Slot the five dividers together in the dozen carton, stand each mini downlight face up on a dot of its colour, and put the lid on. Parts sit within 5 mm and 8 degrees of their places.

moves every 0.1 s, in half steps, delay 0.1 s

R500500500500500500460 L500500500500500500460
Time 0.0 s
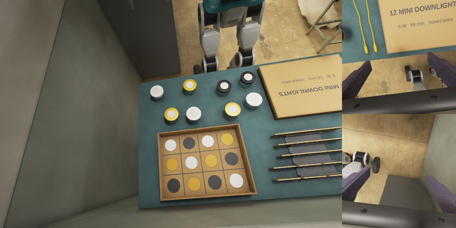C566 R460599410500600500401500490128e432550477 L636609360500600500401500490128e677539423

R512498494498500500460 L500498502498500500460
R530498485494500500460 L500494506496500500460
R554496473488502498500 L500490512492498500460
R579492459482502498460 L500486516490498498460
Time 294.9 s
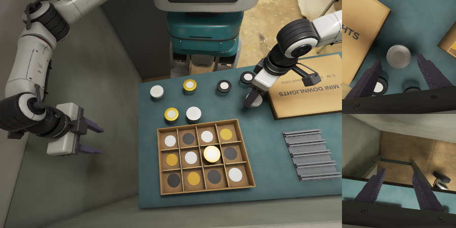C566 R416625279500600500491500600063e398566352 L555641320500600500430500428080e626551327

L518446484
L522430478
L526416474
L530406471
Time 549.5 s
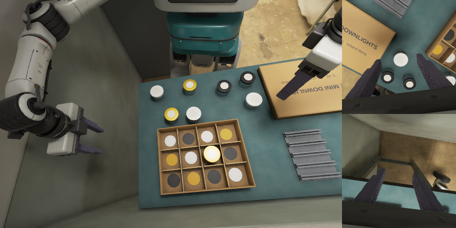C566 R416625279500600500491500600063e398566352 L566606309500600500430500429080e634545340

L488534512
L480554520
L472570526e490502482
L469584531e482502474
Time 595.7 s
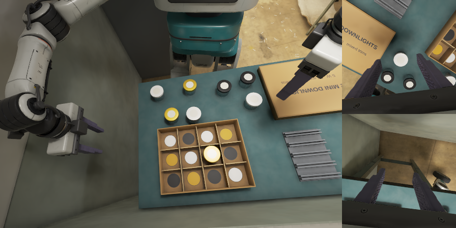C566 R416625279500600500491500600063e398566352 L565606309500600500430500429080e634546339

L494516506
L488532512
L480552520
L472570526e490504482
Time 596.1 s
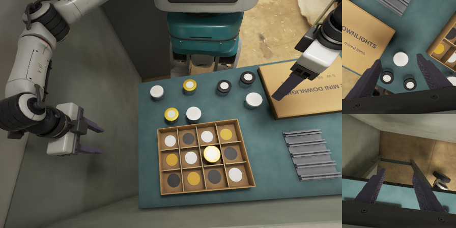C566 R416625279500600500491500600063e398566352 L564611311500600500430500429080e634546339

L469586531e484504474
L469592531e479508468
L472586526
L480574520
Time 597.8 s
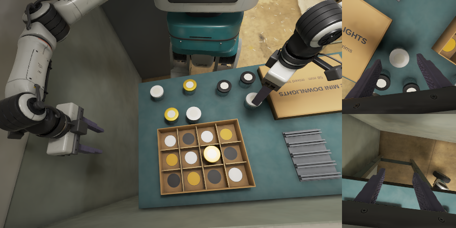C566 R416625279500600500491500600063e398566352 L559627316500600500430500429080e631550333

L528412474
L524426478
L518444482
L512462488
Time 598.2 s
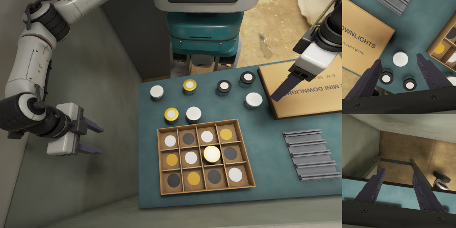C566 R416625279500600500491500600063e398566352 L564609310499600500430500429080e634546339

L506482494
hold
hold
hold
L494516506
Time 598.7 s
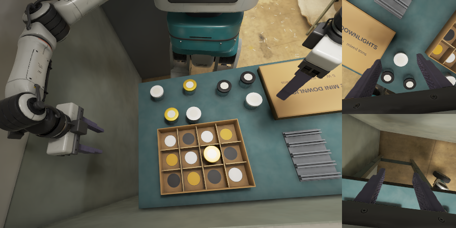C566 R416625279500600500491500600063e398566352 L566606309500600500430500429080e634545339

L486534512
L480554520
L472570526
L469584533e484504474
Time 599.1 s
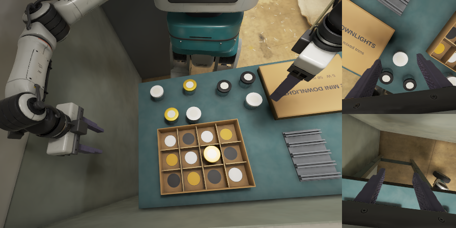C566 R416625279500600500491500600063e398566351 L563613312500600500430500429080e633546338

L469592533e477504468
L474586526
L480574518
L488556510
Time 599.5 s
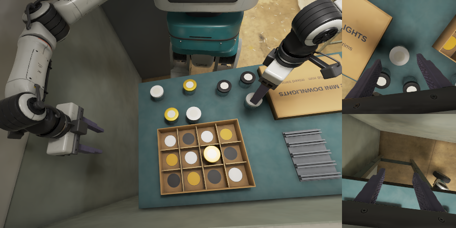C566 R416625279500600500491500600063e398566352 L556632318501600500430501429080e628548331

L494538506
L498520502
hold
hold
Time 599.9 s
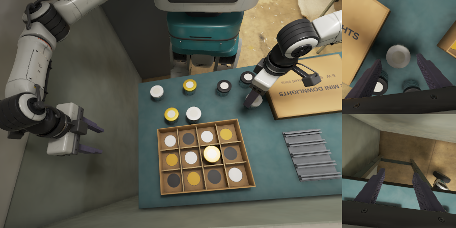C566 R416625279500600500491500600063e398566352 L555641320500600500430500429080e626551327

hold
L504484496
L510466490
L518446484
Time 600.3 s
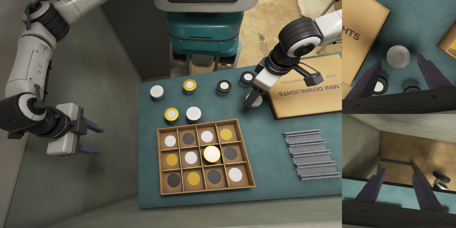C566 R416625279500600500491500600063e398566352 L555638319500600500430500429080e627551328

L522430478e523482534
L526414474
L528406472
L528412474
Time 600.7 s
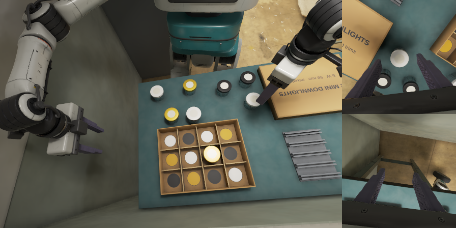C566 R416625279500600500491500600063e398566352 L560622314499600500430500429080e632548335

L526426476
L518446482
L512464490
L506482494
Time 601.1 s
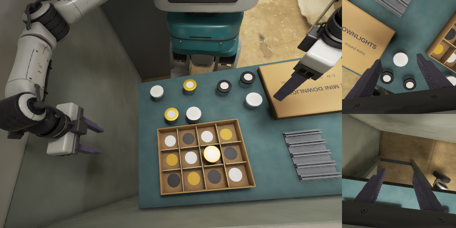C566 R416625279500600500491500600063e398566352 L565607310499600500430500429080e634546339

hold
L500500500
hold
L498502500
L494516504e498494500
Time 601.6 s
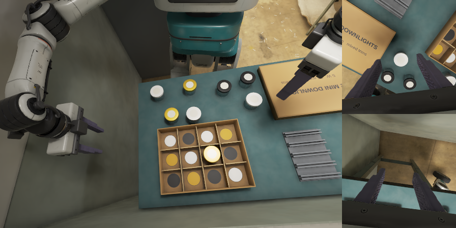C566 R416625279500600500491500600063e398566352 L566606309500600500430500429080e634546339

L488532512
L480552520
L472570528
L469584533
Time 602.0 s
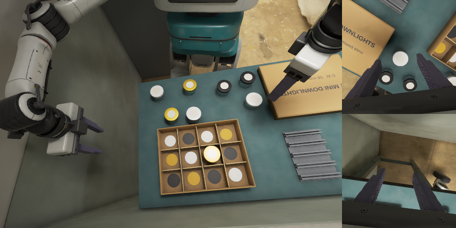C566 R416625279500600500491500600063e398566352 L562615313500600500430500429080e633546338

L467592533
L472586526e475506466
L480574518
L490556510
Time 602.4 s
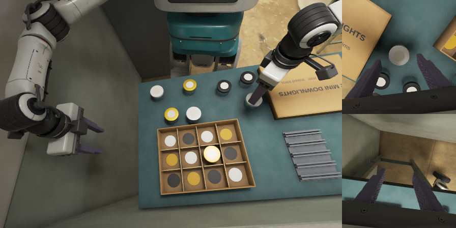C566 R416625279500600500491500600063e398566352 L556634319501600500430501429080e628548330

L496538506
L498520502
hold
hold
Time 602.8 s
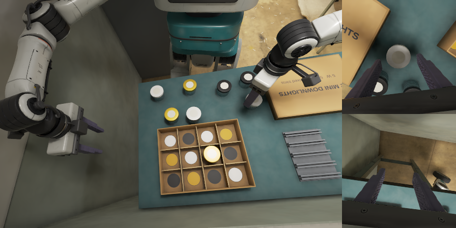C566 R416625279500600500491500600063e398566351 L555641320500600500430500429080e626550327

hold
L506484496
L510466490
L516446484
L522430478
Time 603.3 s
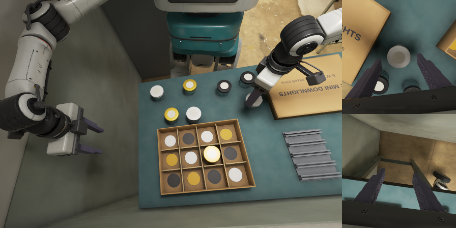C566 R416625279500600500491500600063e398566351 L556637319500600500430500429080e628550329

L526414474
L530406471e519480534
L528412474
L524426478500500498500
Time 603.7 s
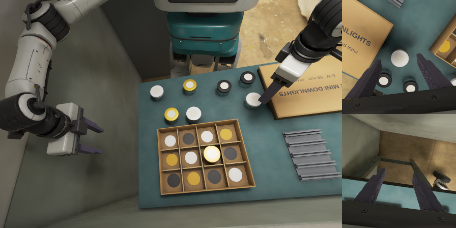C566 R416625279500600500491500600063e398566352 L561619314499600500430500429080e633547337

L518446482
L512464488
L506482494
hold
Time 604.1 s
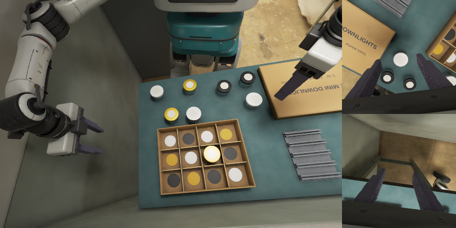C566 R416625279500600500491500600063e398566352 L565606310500600500430500429080e634545339

hold
L500500500
L498502500
L494514506
L488532512
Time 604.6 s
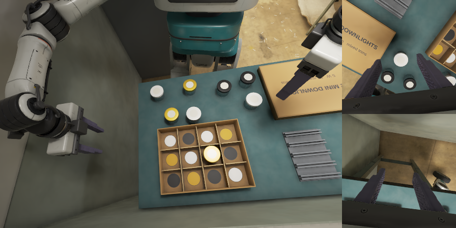C566 R416625279500600500491500600063e398566352 L565606309500600500430500429080e634545339

L480554520
L472570526e490504482
L469584531e484506474
L469592533e479508468
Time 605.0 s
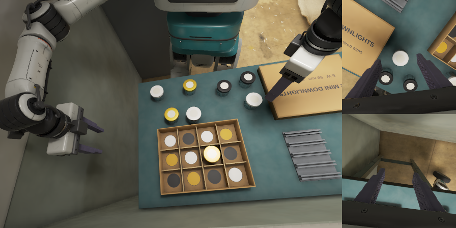C566 R416625279500600500491500600063e398566352 L561617313501600500430500429080e632546336

L474586526
L480574518
L488556512
L496538506
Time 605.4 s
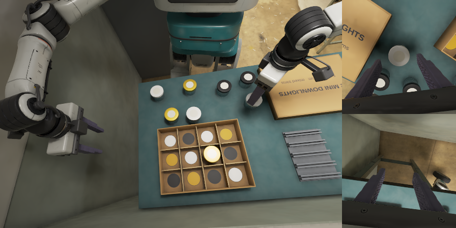C566 R416625279500600500491500600063e398566352 L555635319501600500430501429080e627548329

L500520502
hold
hold
hold
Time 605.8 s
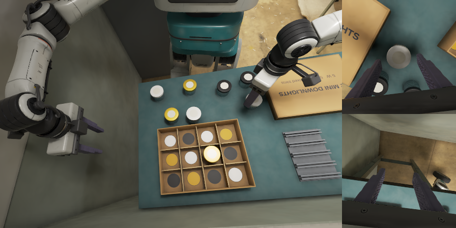C566 R416625279500600500491500600063e398566351 L555641320500600500430500429080e626551327

L504484494
L510466490
L516446484
L522430480
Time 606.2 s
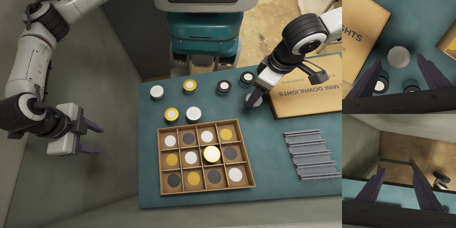C566 R416625279500600500491500600063e398566351 L556636318500600500430500429080e628550329

L526414474
L529406469
L528412474
L524426478
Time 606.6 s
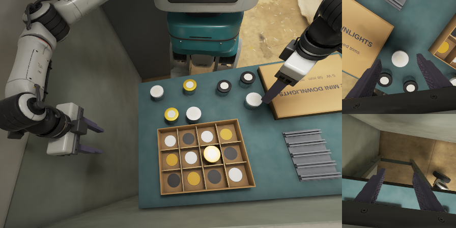C566 R416625279500600500491500600063e398566352 L562617313500600500430500429080e633548337

L518446482
L512464488
L506482494
hold
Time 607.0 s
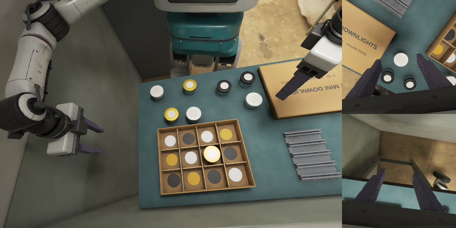C566 R416625279500600500491500600063e398566352 L566606309500600500430500429080e634547339

hold
hold
L494514506e498494500
L486532512
L478554520
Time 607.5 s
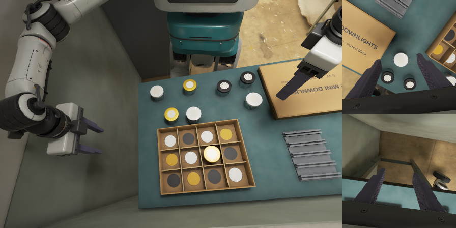C566 R416625279500600500491500600063e398566352 L565607310500600500430500429080e634546339

L472572526
L469584531
L469590533e479510468
L474586526e477510468
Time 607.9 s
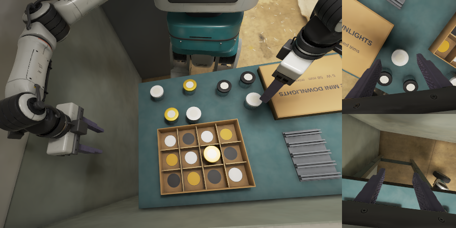C566 R416625279500600500491500600063e398566351 L559622315501600500430501429080e631548334

L480574518e484512472
L488556512
L494540506
L498520502
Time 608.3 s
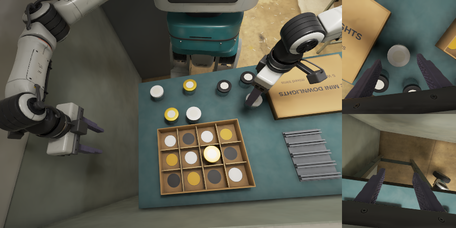C566 R416625279500600500491500600063e398566351 L555638320501600500430501429080e627550328

hold
hold
hold
L504484494
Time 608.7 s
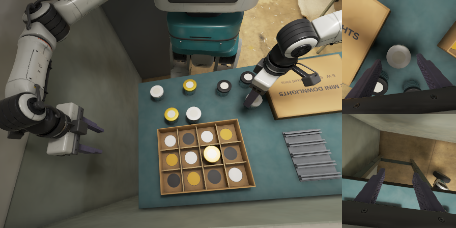C566 R416625279500600500491500600063e398566351 L555641320500600500430500429080e626551327

L510468490
L518448484
L522430478
L526414474
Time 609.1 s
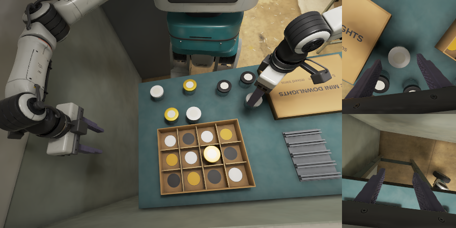C566 R416625279500600500491500600063e398566352 L557634318500600500430500429080e629550331

L530406471e521482534
L528412474e514480528
L524424478
L518444482
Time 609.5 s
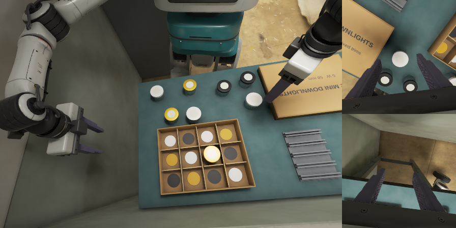C566 R416625279500600500491500600063e398566352 L563615312499600500430499429080e634547338

L510464488
L504482494
hold
hold
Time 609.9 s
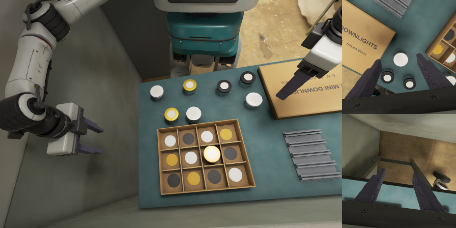C566 R416625279500600500491500600063e398566352 L565606309500600500430500429080e634546339

hold
L496516506
L488534512
L480554520
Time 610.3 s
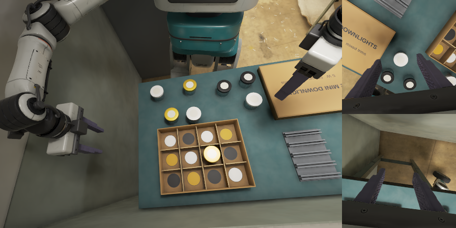C566 R416625279500600500491500600063e398566351 L565608310500600500430500429080e634546339

L472570526e494506484
L469584531e488506476
L469592533e477510466
L472586526e475512464
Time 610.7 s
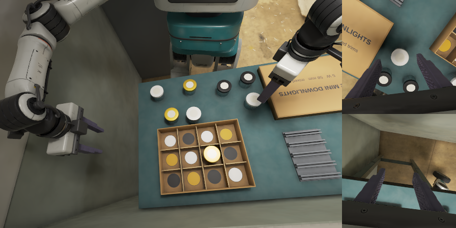C566 R416625279500600500491500600063e398566351 L559624316501600500430500429080e631547335

L480574518e479514470
L488556512
L494538506
L498520502
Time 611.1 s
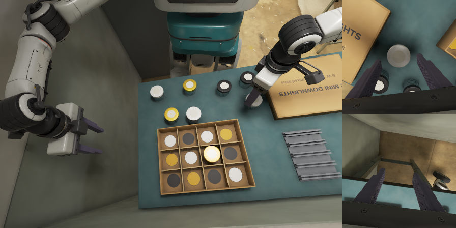C566 R416625279500600500491500600063e398566351 L555639320501600500430501429080e626550328

hold
hold
hold
hold
L504484494
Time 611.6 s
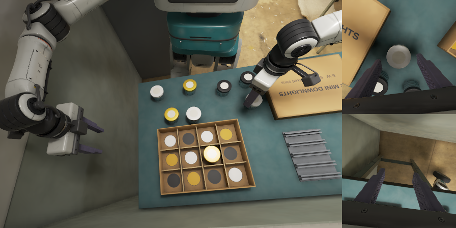C566 R416625279500600500491500600063e398566351 L555641320500600500430500429080e626551327

L510466490
L518446484
L522430478
L526416474e525484536
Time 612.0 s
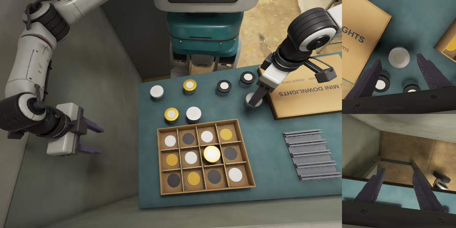C566 R416625279500600500491500600063e398566352 L558632317500600500430500429080e629550331

L530406471500500500500e521482536
L528410474e514484528
L524426478
L516446482
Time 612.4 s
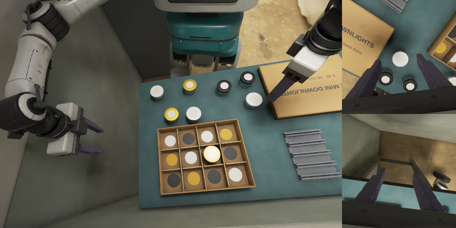C566 R416625279500600500491500600063e398566352 L563612311499600500430499429080e634547338

L512464488
L506482494
hold
hold
